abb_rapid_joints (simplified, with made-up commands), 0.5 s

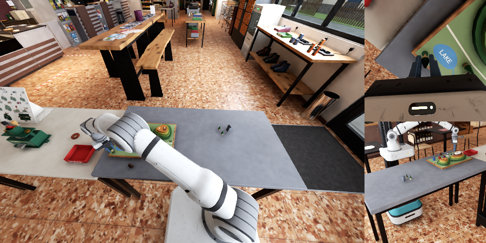R joints -66 61 61 0 57 11, 346 641 59, 0 0 -100, 82 -57 0, 17. Torso joints 556. Base. Camera 2 157 746, 67 6 -74, 9 -100 0
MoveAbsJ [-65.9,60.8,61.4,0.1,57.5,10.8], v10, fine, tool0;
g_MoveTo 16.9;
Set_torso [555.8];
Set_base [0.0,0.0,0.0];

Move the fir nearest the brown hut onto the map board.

MoveAbsJ [-65.9,61.5,61.5,0.1,56.8,10.8], v20, fine, tool0;
g_MoveTo 9.8;
Set_base [0.2,0.0,0.0];
